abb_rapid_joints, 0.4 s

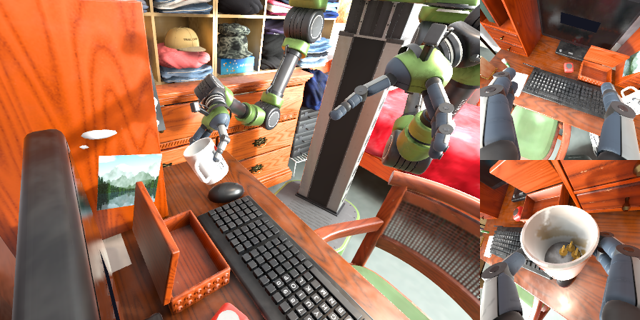R joints 6 22 104 64 -76 92, 710 -140 134, 69 31 -65, -1 -90 -44, 77, tips 0 -46 145, 12 48 147, -12 49 147. L joints 12 46 114 55 -107 98, 697 231 352, 78 -5 -62, -6 -100 0, 126, tips 0 75 145, 12 -74 147, -12 -74 147. Torso joints 435. Camera 1116 263 510, -68 -48 -56, -62 79 7
T_ROB_R: MoveAbsJ [6.3,21.5,103.8,63.5,-76.2,91.9], vmax, fine, tool0;
T_ROB_R: g_MoveTo 77.4;
T_ROB_R: Set_thumb [0.0,-46.3,145.4];
T_ROB_R: Set_index [11.5,47.5,146.8];
T_ROB_R: Set_middle [-11.5,48.7,146.6];
T_ROB_L: MoveAbsJ [11.7,46.0,113.6,54.6,-107.4,97.7], vmax, fine, tool0;
T_ROB_L: g_MoveTo 126.1;
T_ROB_L: Set_thumb [0.0,75.2,145.4];
T_ROB_L: Set_index [11.5,-74.1,146.5];
T_ROB_L: Set_middle [-11.5,-74.1,146.5];
Set_torso [435.4];

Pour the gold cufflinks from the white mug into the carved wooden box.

T_ROB_R: MoveAbsJ [-4.5,30.9,92.7,50.6,-60.6,114.5], vmax, fine, tool0;
T_ROB_R: g_MoveTo 62.4;
T_ROB_R: Set_thumb [0.0,-23.0,142.5];
T_ROB_R: Set_index [11.5,27.9,145.3];
T_ROB_R: Set_middle [-11.5,27.6,145.2];
T_ROB_L: MoveAbsJ [11.7,46.0,113.6,54.7,-107.4,97.8], vmax, fine, tool0;
